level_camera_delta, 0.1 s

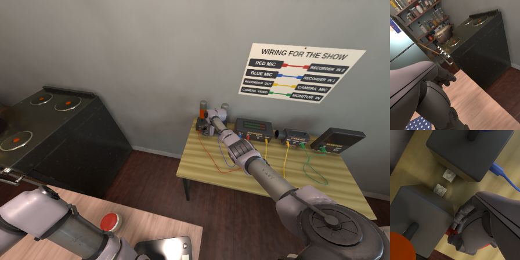R 48 735 637, -81 53 23, 51 85 -17, 7, tips 13 36 123, 21 58 125, 5 59 125, -12 43 56, -28 40 51. L -448 469 72, -4 100 9, 92 7 -40, 96, tips 15 12 123, 26 -105 124, 5 -106 125, -16 -106 122, -40 -102 103. Base. Head -46 49. Camera 779, 0 75 66, 100 0 0

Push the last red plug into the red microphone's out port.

R504494511502501500493t511545472i498473486m500476485r500500500l500500500 L500500503500500500500t500500500 B500500500
